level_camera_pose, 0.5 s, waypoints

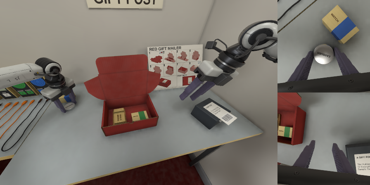R 224 286 308, -28 95 15, 95 24 21, 51. L -415 416 370, -20 98 6, 30 0 95, 63. Base. Head -9 40. Camera 433, 0 64 76, 100 0 0
R556571327472595515595524521051 L396604342480598506530500595063 B500500500 E500500

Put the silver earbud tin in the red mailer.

R556572327 L396603342480598507530500595052
